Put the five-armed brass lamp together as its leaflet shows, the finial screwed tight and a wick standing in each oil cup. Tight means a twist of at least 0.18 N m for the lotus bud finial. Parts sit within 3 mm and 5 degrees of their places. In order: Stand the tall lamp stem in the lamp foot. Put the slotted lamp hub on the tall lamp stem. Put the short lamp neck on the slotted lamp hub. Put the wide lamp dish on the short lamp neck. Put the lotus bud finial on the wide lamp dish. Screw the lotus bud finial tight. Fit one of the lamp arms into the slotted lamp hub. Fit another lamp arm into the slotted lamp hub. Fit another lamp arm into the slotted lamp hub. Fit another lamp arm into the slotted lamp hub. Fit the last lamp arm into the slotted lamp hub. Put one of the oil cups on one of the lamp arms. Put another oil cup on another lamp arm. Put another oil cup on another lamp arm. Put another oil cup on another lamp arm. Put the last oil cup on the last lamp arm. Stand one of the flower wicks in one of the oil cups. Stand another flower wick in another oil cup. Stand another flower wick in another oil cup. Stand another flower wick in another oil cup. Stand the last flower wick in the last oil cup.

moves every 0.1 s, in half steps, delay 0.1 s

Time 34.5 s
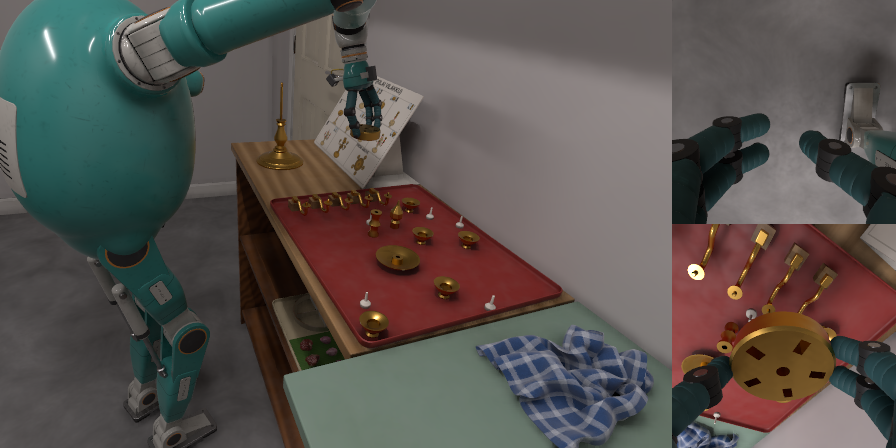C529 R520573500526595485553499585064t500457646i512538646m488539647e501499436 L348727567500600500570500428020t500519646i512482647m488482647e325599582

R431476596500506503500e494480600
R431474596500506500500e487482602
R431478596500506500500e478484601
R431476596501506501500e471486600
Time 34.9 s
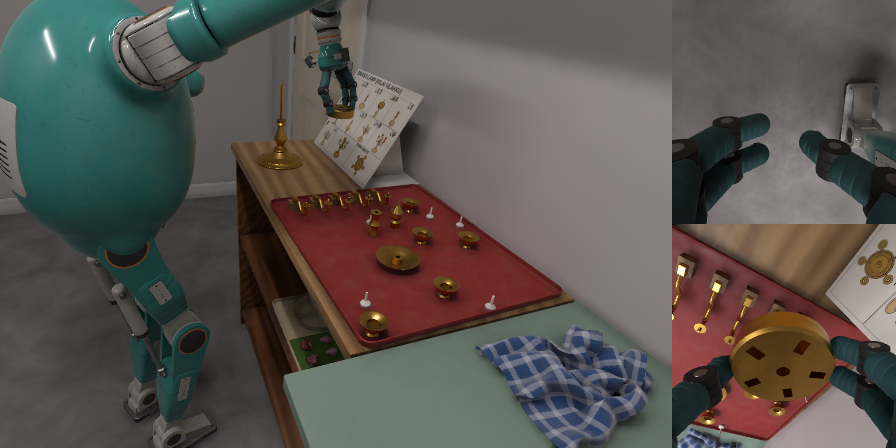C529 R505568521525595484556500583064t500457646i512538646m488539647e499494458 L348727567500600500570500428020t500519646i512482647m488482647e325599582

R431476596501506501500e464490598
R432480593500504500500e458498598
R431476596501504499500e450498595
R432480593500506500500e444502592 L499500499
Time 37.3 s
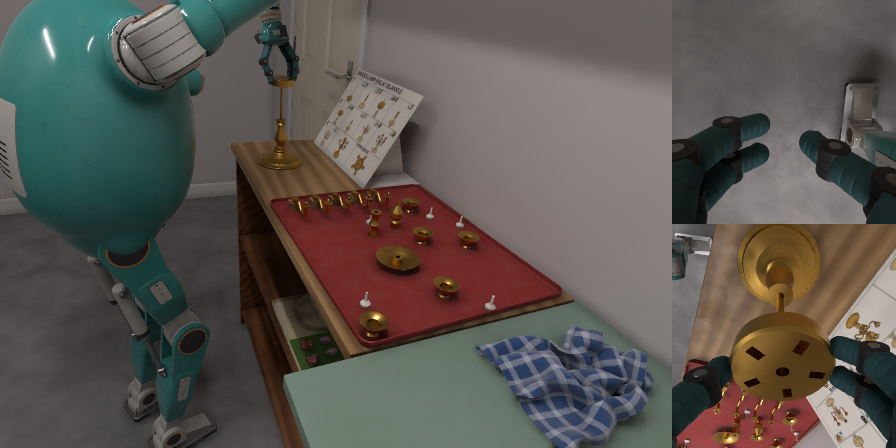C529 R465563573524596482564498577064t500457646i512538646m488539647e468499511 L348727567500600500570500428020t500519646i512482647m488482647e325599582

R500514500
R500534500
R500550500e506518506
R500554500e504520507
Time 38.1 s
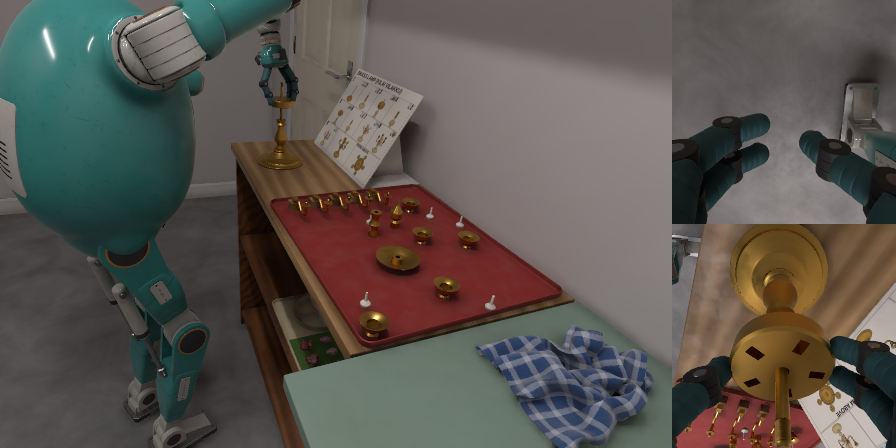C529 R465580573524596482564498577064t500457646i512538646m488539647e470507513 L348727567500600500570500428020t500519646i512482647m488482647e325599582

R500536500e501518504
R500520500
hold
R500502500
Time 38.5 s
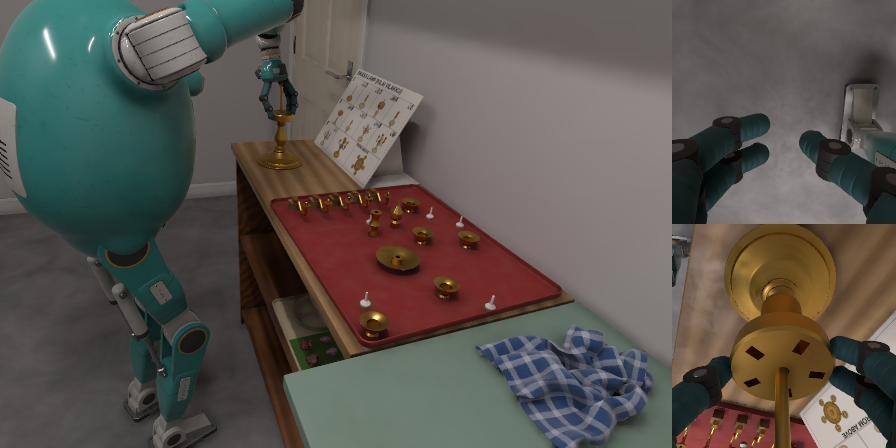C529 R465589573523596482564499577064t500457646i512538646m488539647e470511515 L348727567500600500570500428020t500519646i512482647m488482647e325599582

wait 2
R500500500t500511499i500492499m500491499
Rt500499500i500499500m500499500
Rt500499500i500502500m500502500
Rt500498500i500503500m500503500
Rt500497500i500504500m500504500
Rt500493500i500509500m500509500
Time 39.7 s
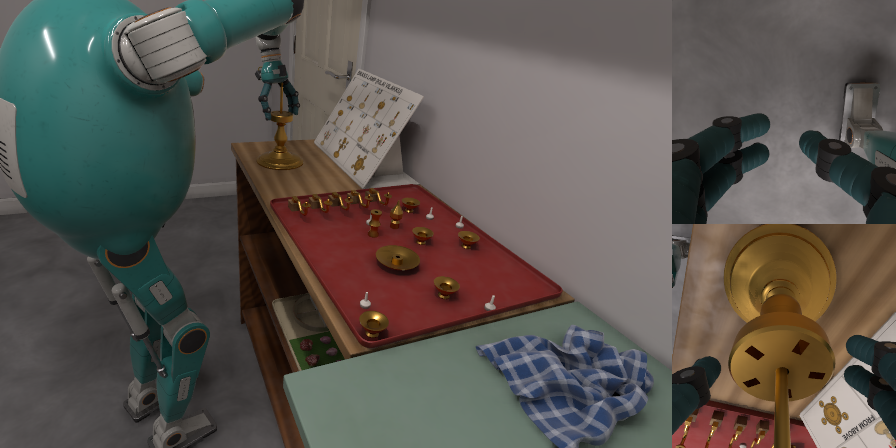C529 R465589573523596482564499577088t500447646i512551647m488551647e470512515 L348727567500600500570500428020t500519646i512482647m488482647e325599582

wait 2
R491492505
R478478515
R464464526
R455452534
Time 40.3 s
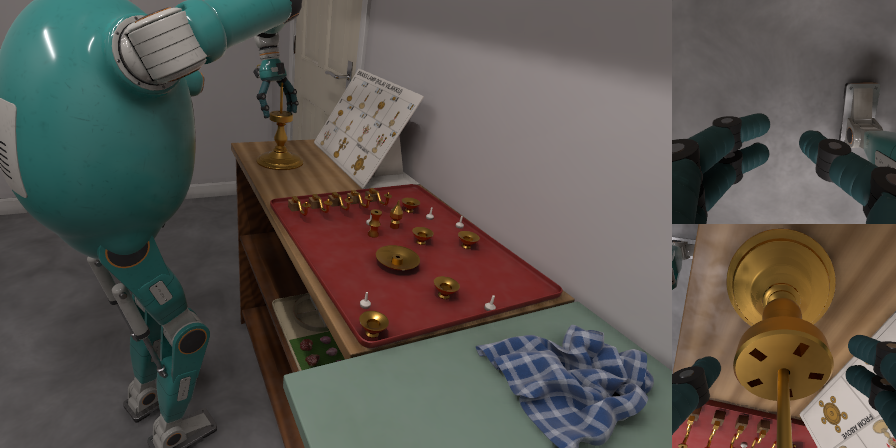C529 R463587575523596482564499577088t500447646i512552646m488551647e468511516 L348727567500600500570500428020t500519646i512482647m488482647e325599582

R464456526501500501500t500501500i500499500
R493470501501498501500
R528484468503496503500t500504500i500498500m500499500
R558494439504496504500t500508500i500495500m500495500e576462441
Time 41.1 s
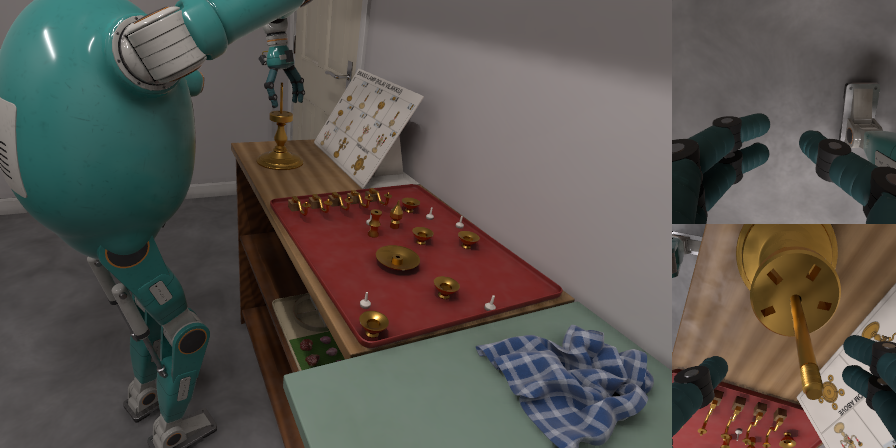C529 R472578563520597487559499581079t500452646i512548646m488549647e481501502 L348727567500600500570500428020t500519646i512482647m488482647e325599582

R588502410503494506500t500502500i500497500m500496500e565494394
R587502409503492506500e555498392
R583506404503492506500t500503500i500496500m500496500e548502388
R579514400503492506500t500504500e541510386
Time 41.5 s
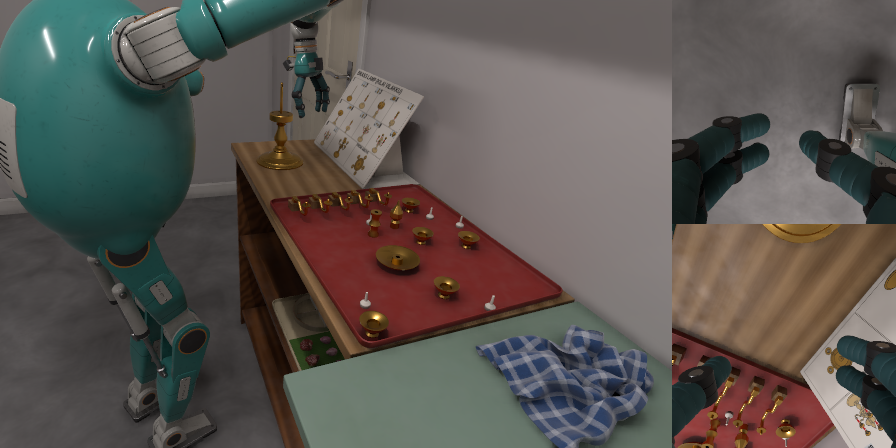C529 R491578543516598491555499584072t500455646i512544646m488544647e496499478 L348727567500600500570500428020t500519646i512482647m488482647e325599582

R571520398503492506500t500504500i500495500m500495500e529512386
R563524395504492504500t500501500i500498500m500498500e519514387
R555532392503494506500t500507500i500494500m500494500e511518387
R549538389503494506500t500503500i500497500m500497500e502522390
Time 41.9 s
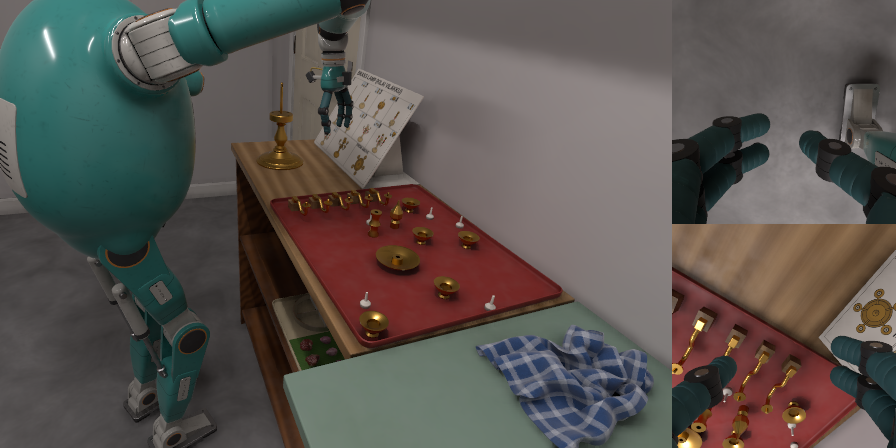C529 R507583521511599495549499587065t500458646i512540646m488540647e503502452 L348727567500600500570500428020t500519646i512482647m488482647e325599582

R545538391503492506500t500505500i500495500m500495500
R542544388503492506500t500504500
R543542389501492504500t500509498i500493499m500493499
R543540389501492504500t500502500i500499500m500499500
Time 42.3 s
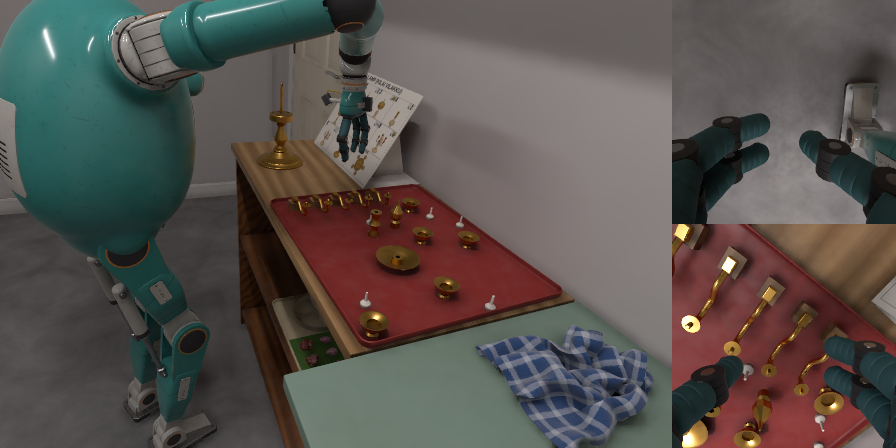C529 R517592496506600498544499590055t500464646i512535647m488535647e502507428 L348727567500600500570500428020t500519646i512482647m488482647e325599582

R542540391503494506500t500506499i500495499m500495499
R541540392503494506500t500501501i500498501m500498501
R534534409501494504500t500504500i500497500m500497500
R524524435500496503500t500509498i500493499m500493499
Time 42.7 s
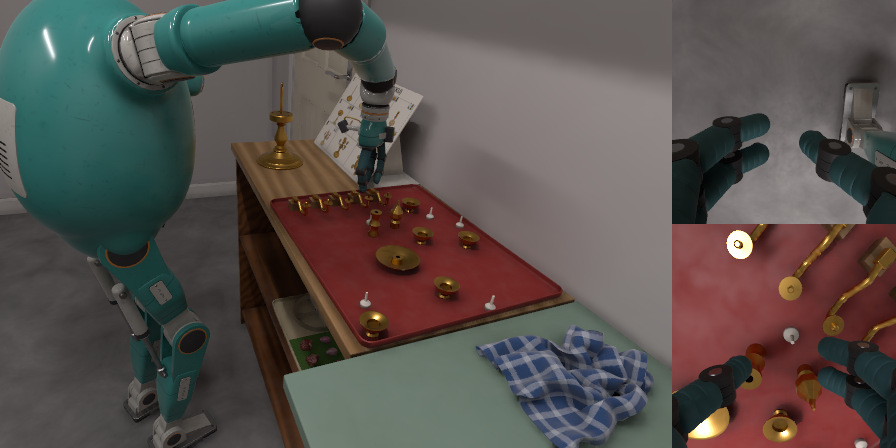C529 R526601472502600500539499592044t500470645i512530646m488531646e496512410 L348727567500600500570500428020t500519646i512482647m488482647e325599582

R513514465500498503500t500502500i500498500m500498500
R506506486t500497501i500501501
Rm500502501
hold
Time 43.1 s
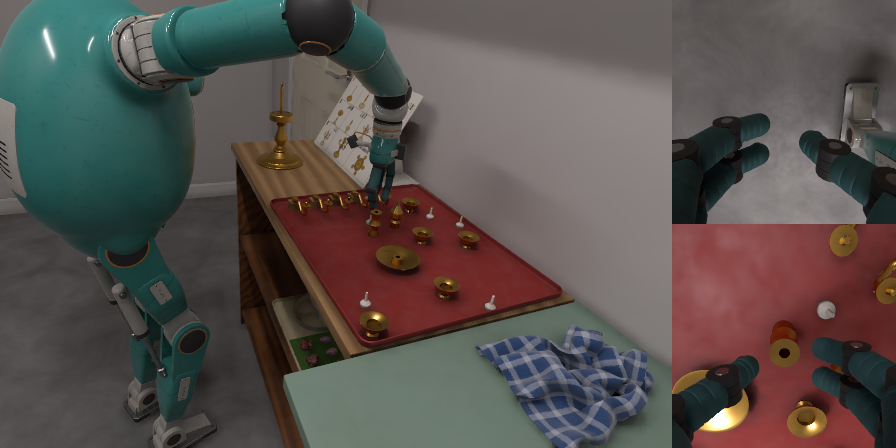C529 R529604462499600501537500593038t500473645i512527646m488527646e493513405 L348727567500600500570500428020t500519646i512482647m488482647e325599582

Rt500499500m500501500
R500506500
R503516497
R504526499
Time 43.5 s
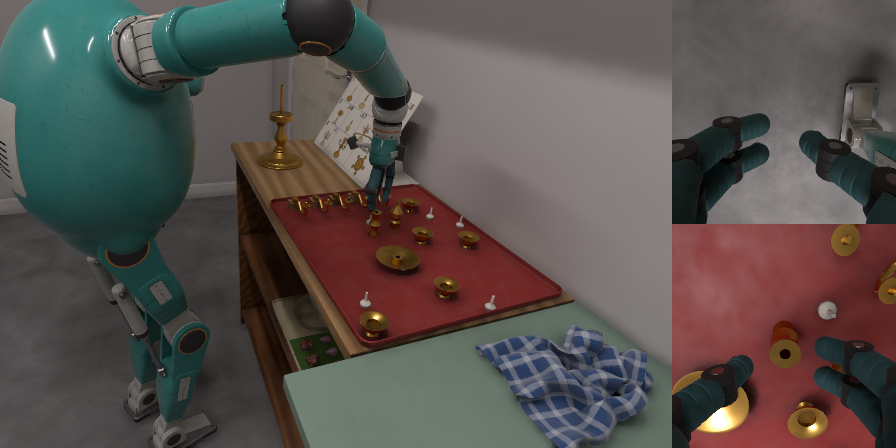C529 R529605462499600500537500593042t500470646i512529647m488529647e494513405 L348727567500600500570500428020t500519646i512482647m488482647e325599582

R503534500
R501536499e511504514
R500530500e510498516
R500518500e504502507
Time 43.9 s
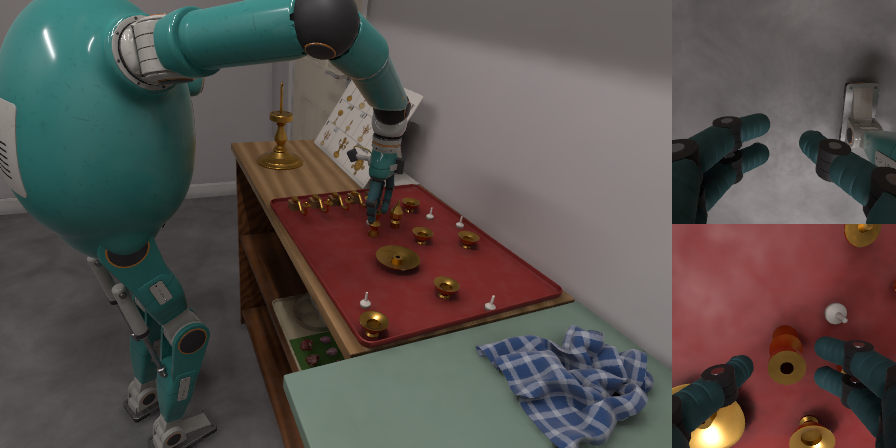C529 R530613462499600500537500593042t500470646i512529647m488529647e496514408 L348727567500600500570500428020t500519646i512482647m488482647e325599582

hold
hold
R500500500
Rt500505500i500494500m500495500
hold
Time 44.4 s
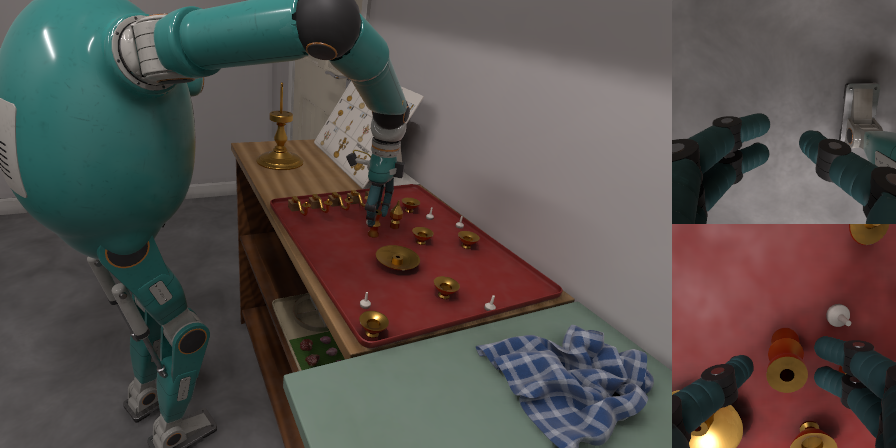C529 R530614462499600500537500593042t500470646i512529647m488529647e496514409 L348727567500600500570500428020t500519646i512482647m488482647e325599582

Rt500505500i500494500m500495500
Rt500505500i500494500m500495500
Rt500505500i500494500m500495500
Rt500505500i500494500m500495500
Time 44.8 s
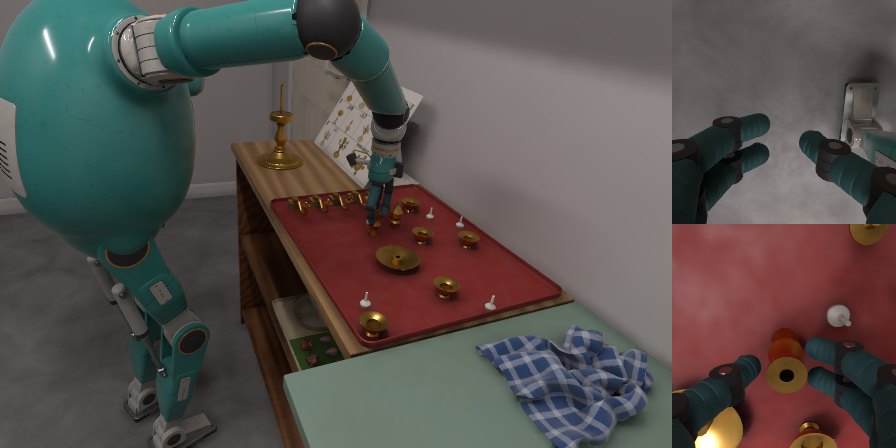C529 R530614462499600500537500593030t500476646i512522647m488523647e496514409 L348727567500600500570500428020t500519646i512482647m488482647e325599582

Rt500505500i500494500m500495500
Rt500505500i500494500m500495500
Rt500505500i500494500m500495500
Rt500505500i500494500m500495500
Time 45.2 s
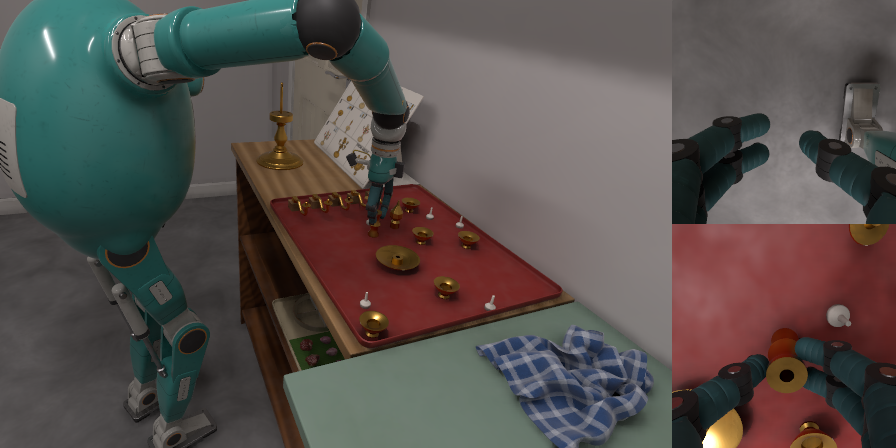C529 R530614462499600500537500593017t500482646i512515647m488517647e496514409 L348727567500600500570500428020t500519646i512482647m488482647e325599582

Rt500505500i500494500m500495500
Rt500500499i500498499m500495500
R500492500t500503498i500497498m500498499
R500480500t500508497i500493497m500495498
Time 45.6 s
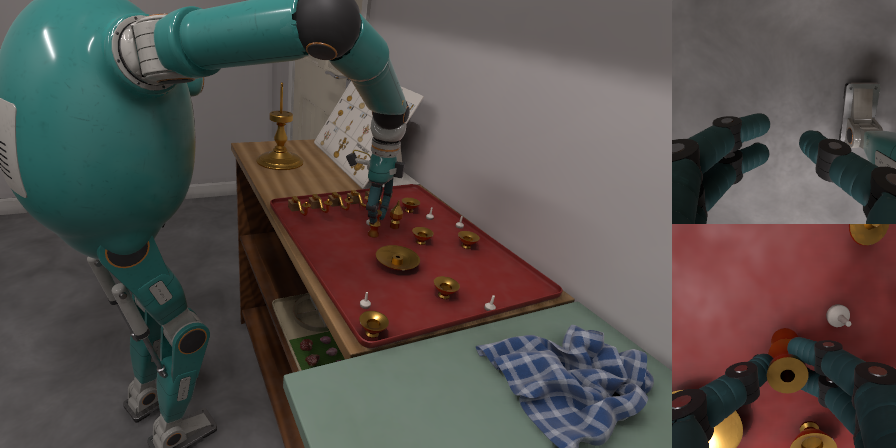C529 R530614462499600500537500593010t500485646i512511648m488513647e496514409 L348727567500600500570500428020t500519646i512482647m488482647e325599582

R500470500t500513495i500490496m500493496
R500466500t500514495i500489496m500491496
R501474501
R500488500
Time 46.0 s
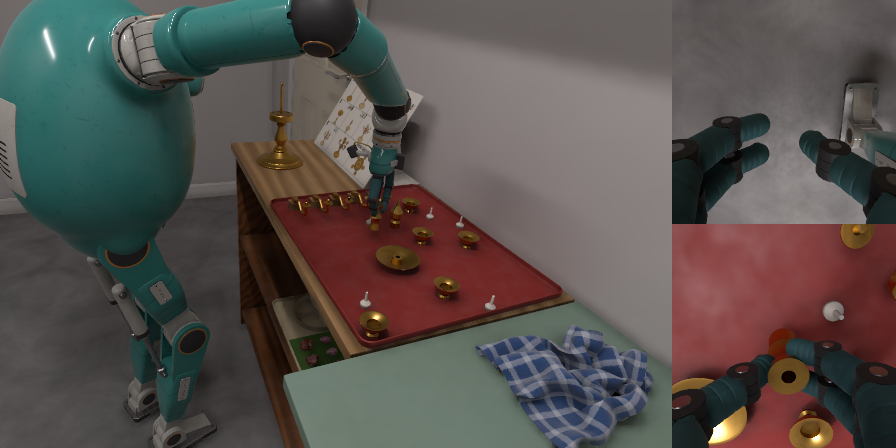C529 R530608462500600500537500593007t500487645i512510647m488512646e495513407 L348727567500600500570500428020t500519646i512482647m488482647e325599582

hold
hold
R491488517
R481474535
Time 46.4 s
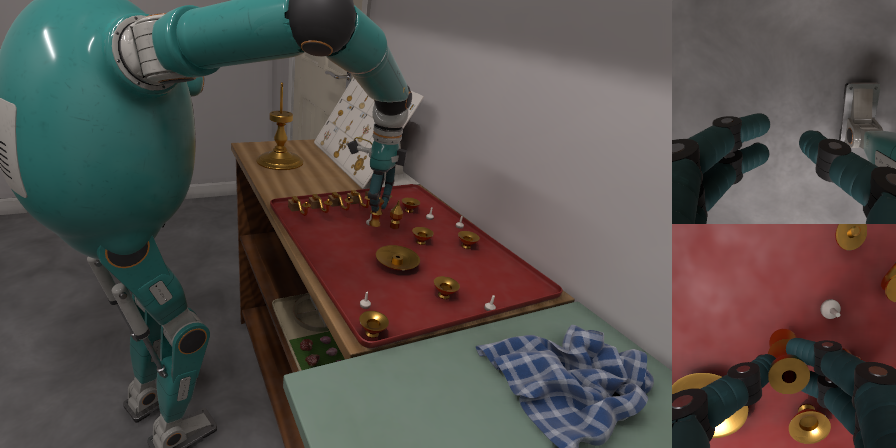C529 R530607462499600500537500593006t500488645i512510647m488512646e494513406 L348727567500600500570500428020t500519646i512482647m488482647e325599582

R469458557500498500500
R459446573
R453438584503500500500
R451436585e515476541
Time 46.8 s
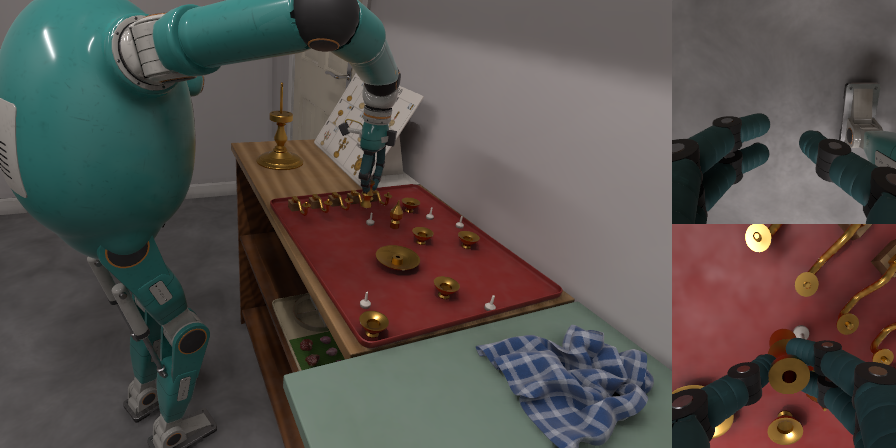C529 R523598473500600500537500593006t500488645i512510647m488512646e496511410 L348727567500600500570500428020t500519646i512482647m488482647e325599582

R450434587
R450434587
R450436584501500501500
R451436585503498500500
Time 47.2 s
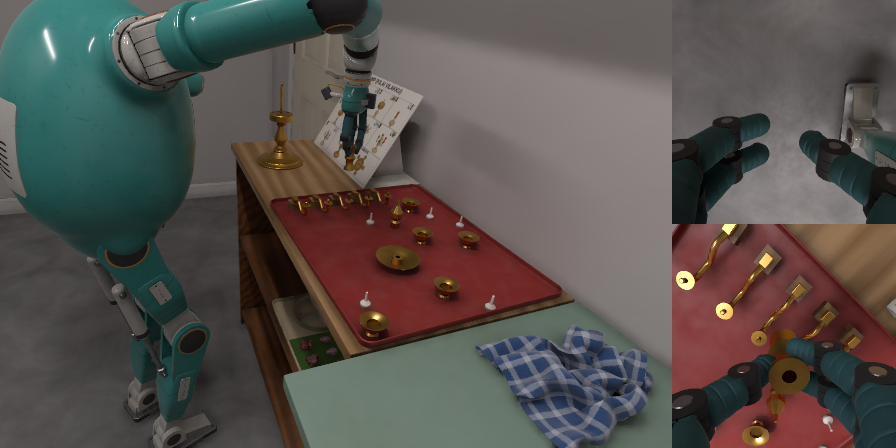C529 R513584493500600501537499593006t500488645i512510647m488512646e499506420 L348727567500600500570500428020t500519646i512482647m488482647e325599582

R451438588e508468572
R449444591501500501500e504466579
R447448592e500468583
R446452594503500500500e494470586
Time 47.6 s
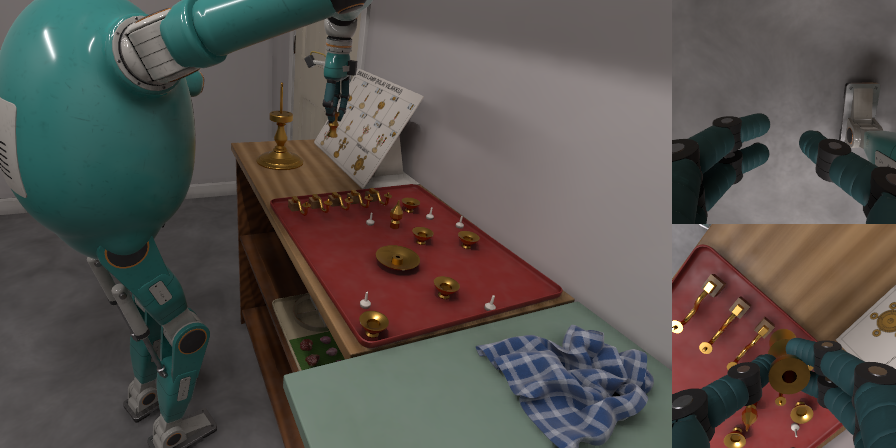C529 R502571512501600502537497593006t500488645i512510647m488512646e501499436 L348727567500600500570500428020t500519646i512482647m488482647e325599582

R447460595e491476592
R446460596503500500500e485478592
R444468598e480482594
R443468599503498500500e472484596
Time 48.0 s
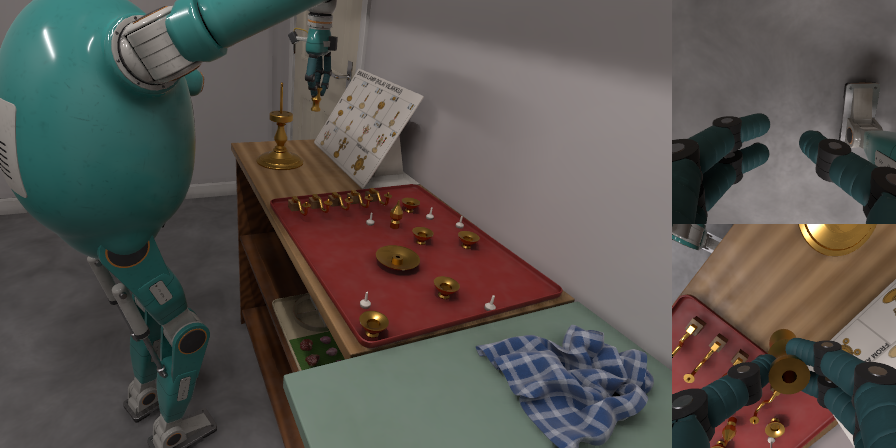C529 R490561533501600504537496593006t500488645i512510647m488512646e499494457 L348727567500600500570500428020t500519646i512482647m488482647e325599582

R444470598e465488594
R444470598503500500500e458490592
R444470595e453494590
R450476587503500500500e453500581
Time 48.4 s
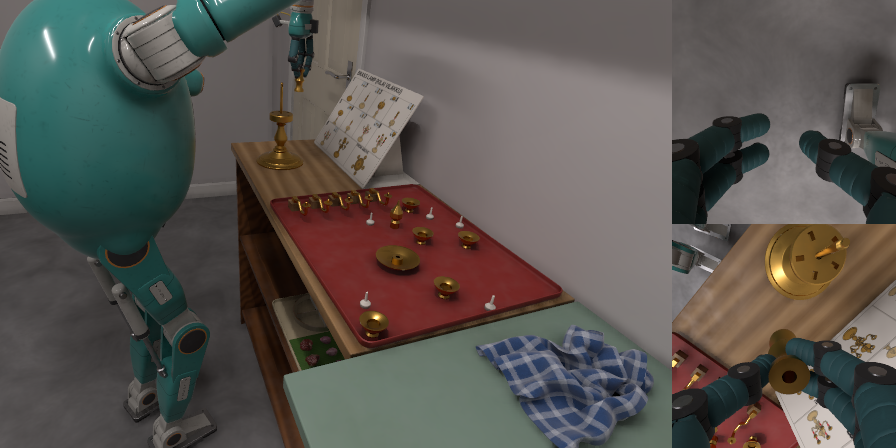C529 R477554555501600505536495593006t500488645i512510647m488512646e491491479 L348727567500600500570500428020t500519646i512482647m488482647e325599582

R462478567
R478486543
R490494521
hold
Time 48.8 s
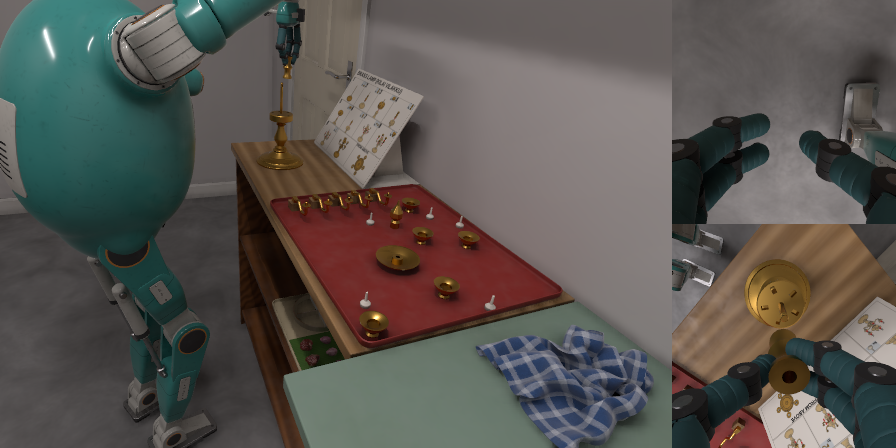C529 R468550570501600506536494593006t500488645i512510647m488512646e482491493 L348727567500600500570500428020t500519646i512482647m488482647e325599582

hold
R500500500501500499500
R500500500
R499500499
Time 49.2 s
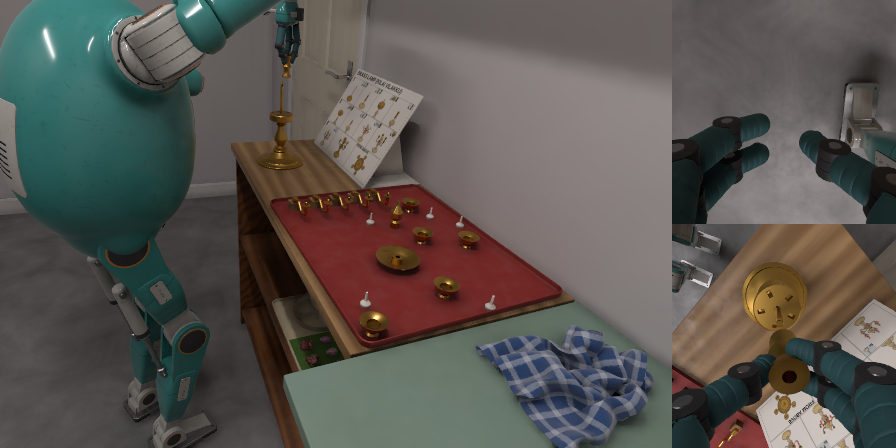C529 R468550571501600506536494593006t500488645i512509647m488512646e482491494 L348727567500600500570500428020t500519646i512482647m488482647e325599582

R490506501
R484512504501500501500
R484516504
R490518501
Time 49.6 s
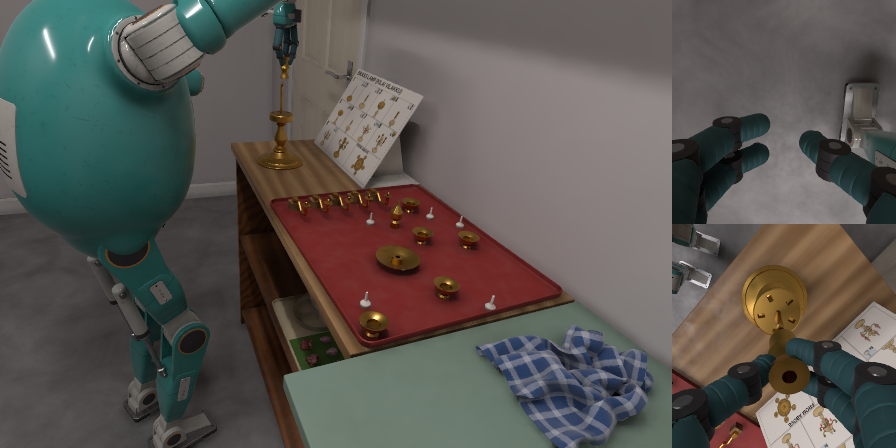C529 R466551572501600507536493593006t500488645i512509647m488512646e482492494 L348727567500600500570500428020t500519646i512482647m488482647e325599582

R496516501
R499514501
R500508500
hold
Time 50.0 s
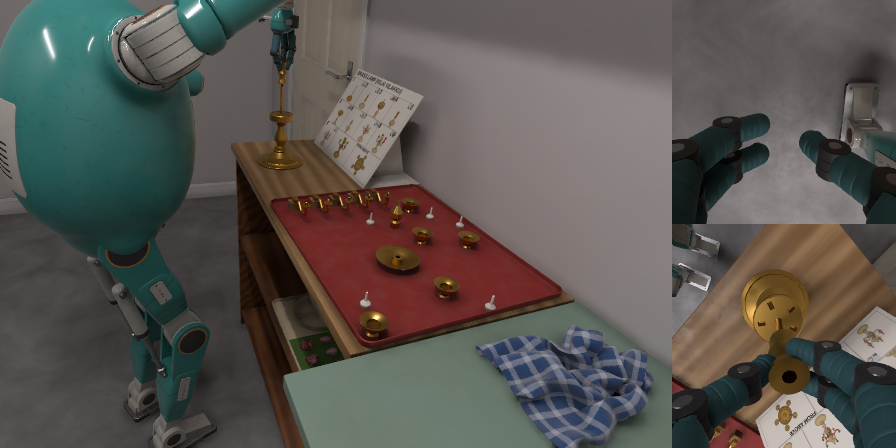C529 R465555572501600507536493593006t500488645i512509647m488512646e482493495 L348727567500600500570500428020t500519646i512482647m488482647e325599582

hold
hold
R500518500
R500540500e504510504
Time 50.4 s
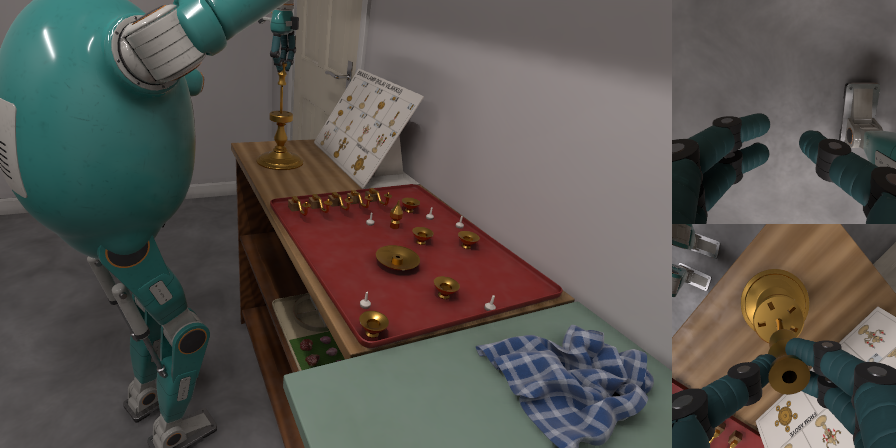C529 R465556572501600507536493593006t500488645i512509647m488512646e482493495 L348727567500600500570500428020t500519646i512482647m488482647e325599582

R500556500
R500560500
R500562500
R500560500
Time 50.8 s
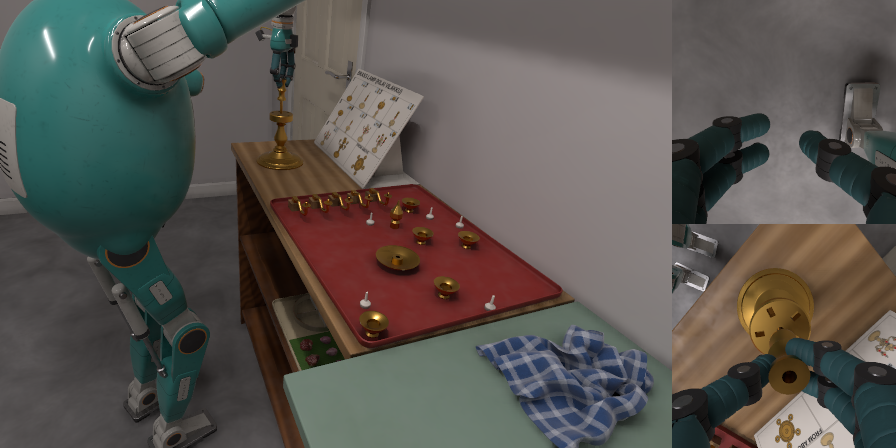C529 R465568572501600507536493593006t500488645i512509647m488512646e484497496 L348727567500600500570500428020t500519646i512482647m488482647e325599582

R500544500
R500526500
hold
R500502500
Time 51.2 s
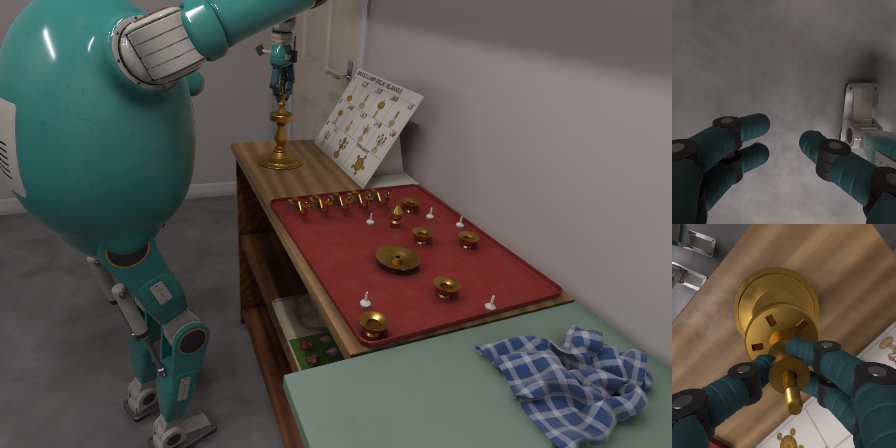C529 R465577572501600507536493593006t500488645i512509647m488512646e485502498 L348727567500600500570500428020t500519646i512482647m488482647e325599582

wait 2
Rt500506498i500495498m500495498
Rt500499500i500499500m500499500
Rt500499500i500502500m500501500
Rt500498500i500503500m500503500
Rt500497500i500504500m500504500
Rt500492500i500510500m500508500
Rt500485500i500518499m500515500
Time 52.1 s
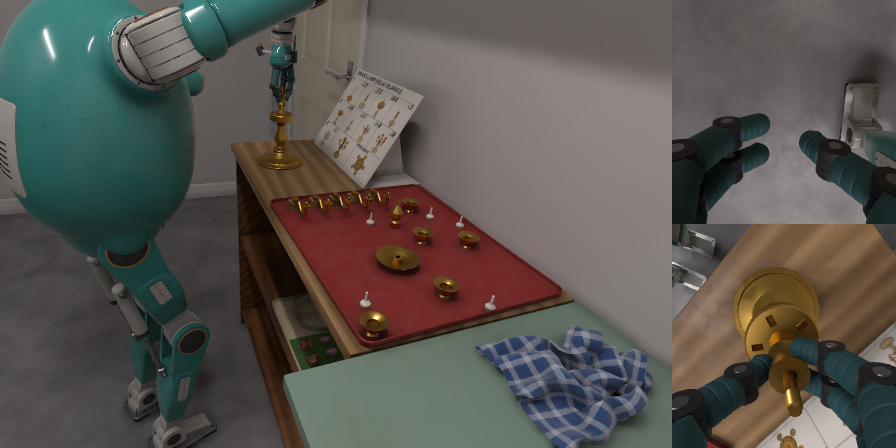C529 R465577572501600507536493593012t500485645i512513647m488515646e485502498 L348727567500600500570500428020t500519646i512482647m488482647e325599582

Ri500514499m500512500
hold
Ri500503500
hold
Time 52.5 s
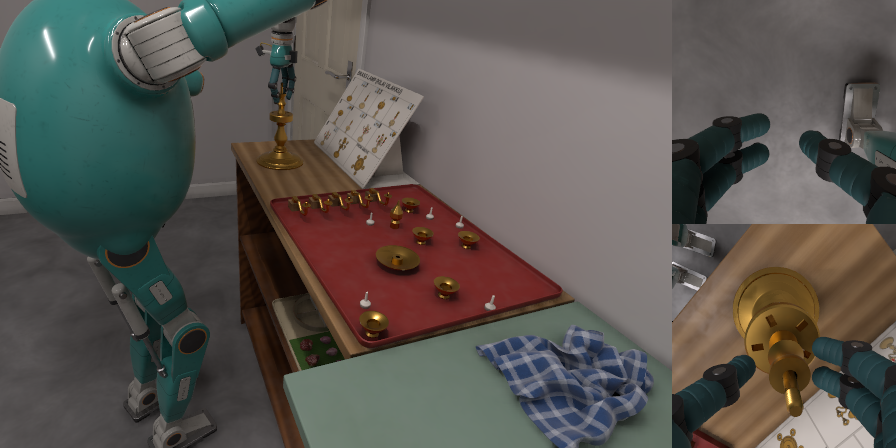C529 R465577572501600507536493593040t500471646i512528646m488528647e485502498 L348727567500600500570500428020t500519646i512482647m488482647e325599582

hold
R501490499
R500470497e493478496
R499444496
R499422493
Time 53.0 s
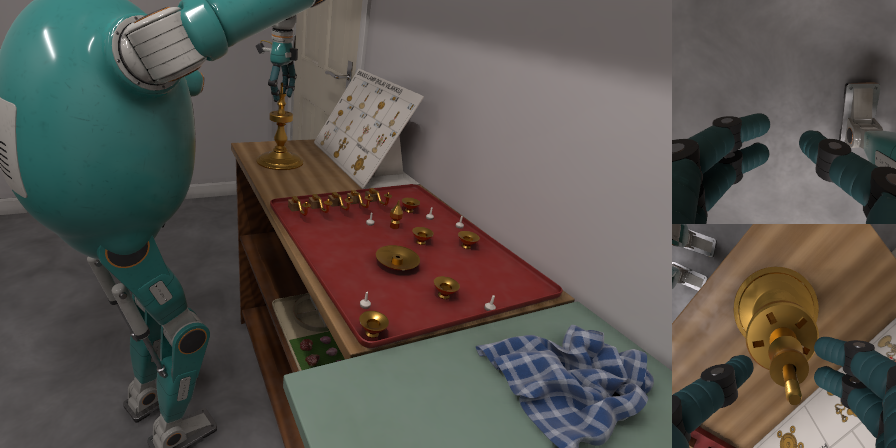C529 R465574572501600507536493593042t500470646i512529646m488529647e485500497 L348727567500600500570500428020t500519646i512482647m488482647e325599582

R506430480t500499500i500501500m500501500
R518458464
R531486443t500497500i500504500m500504500
R544506419499500499500t500497500i500503500m500503500e538488424
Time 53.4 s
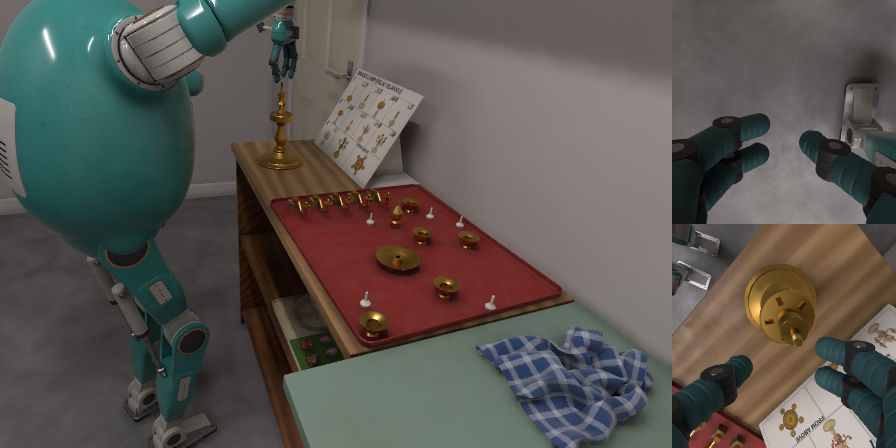C529 R466560567501600507536493593043t500469646i512529646m488529647e486494491 L348727567500600500570500428020t500519646i512482647m488482647e325599582

R554518404t500495500i500505500m500505500e542492410
R556520399497500500500e540500403
R555524398t500495500i500505500m500505500e536508402
R556522399e530510399
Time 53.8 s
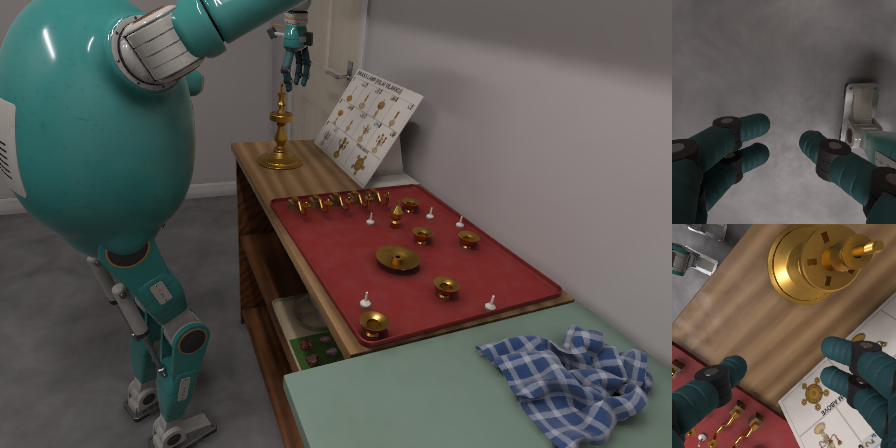C529 R478563547502600506536493593052t500465645i512534646m488534647e495493472 L348727567500600500570500428020t500519646i512482647m488482647e325599582

R556522399t500495500i500505500m500505500e523514397
R557522398e516520399
R556520399497500500500t500495500i500505500m500505500e506518397
R556528399e501522402
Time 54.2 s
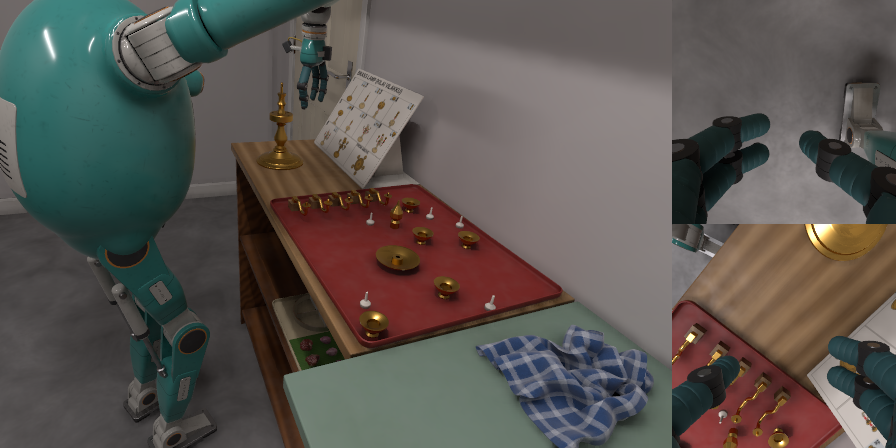C529 R490568525501600506536494593062t500460645i512539646m488539647e500496448 L348727567500600500570500428020t500519646i512482647m488482647e325599582

R556530399497502500500t500495500i500505500m500505500
R554534401t500497500
R553536402499500499500t500495500i500505500m500505500
R554542404497500497500t500497500
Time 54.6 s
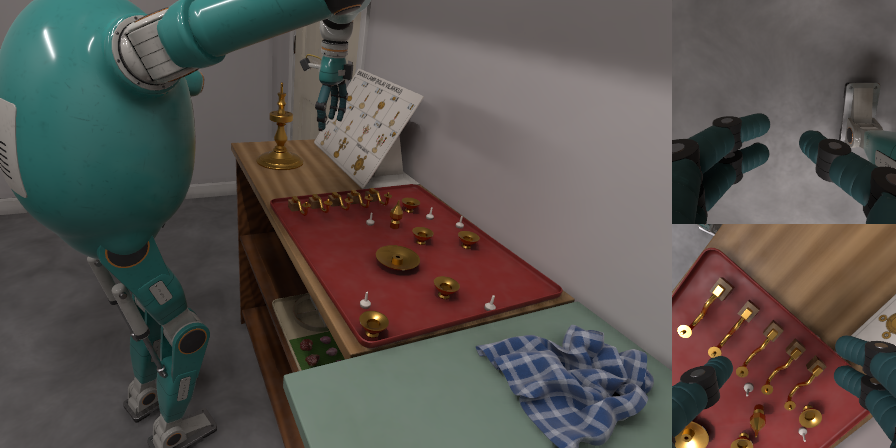C529 R502574502500600505537495593072t500455646i512544646m488544647e499502426 L348727567500600500570500428020t500519646i512482647m488482647e325599582

R554548406t500495500i500505500m500505500
R553550408
R552552406497500500500t500495500i500505500m500505500
R550552408
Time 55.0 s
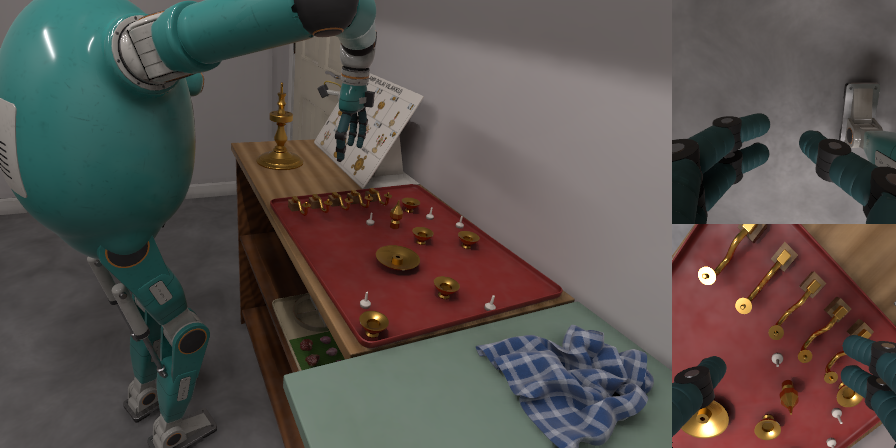C529 R514585481501600504537496593082t500450646i512549647m488549647e494508409 L348727567500600500570500428020t500519646i512482647m488482647e325599582

R550552408t500495500i500505500m500505500
R553552408499500499500t500497500
R553552408t500495500i500505500m500505500
R550552408499502499500t500497500
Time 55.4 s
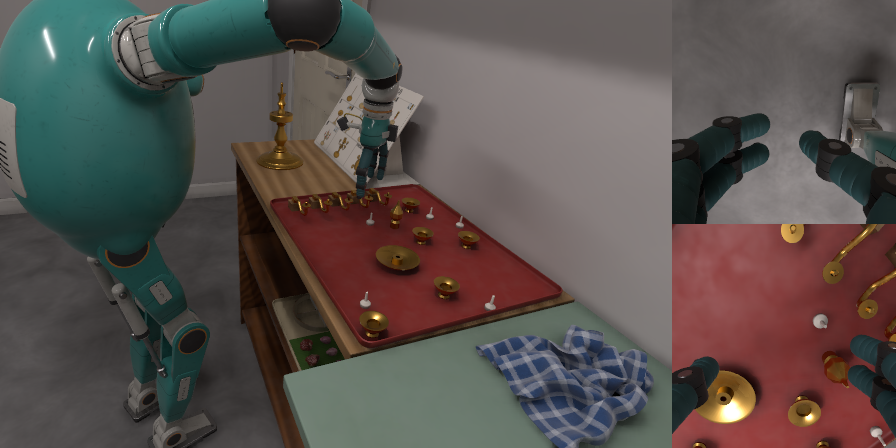C529 R525596461500600503536497593092t500445646i512554647m488554647e488511399 L348727567500600500570500428020t500519646i512482647m488482647e325599582

R549552409t500496500i500504500m500504500
R547550413497500497500t500497500i500503500m500503500
R541540427t500497500i500503500m500503500
R531528448
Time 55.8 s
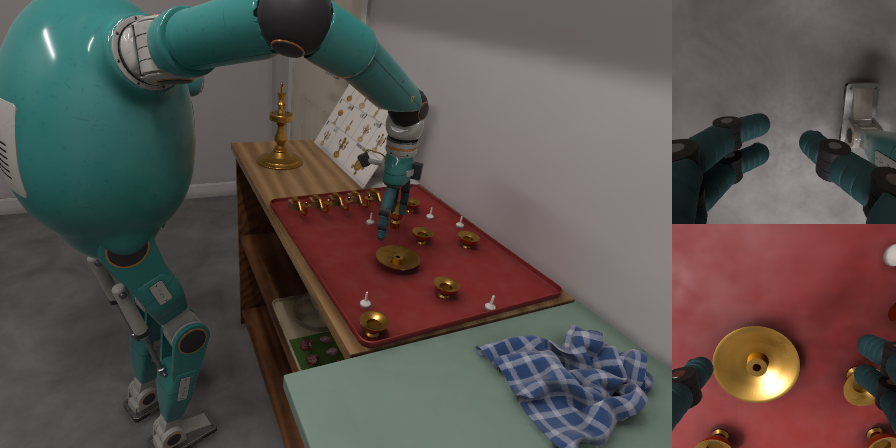C529 R536608441501600502537498593100t500441646i512558647m488558647e486513396 L348727567500600500570500428020t500519646i512482647m488482647e325599582

R516516471
R506508489
R501502499
hold
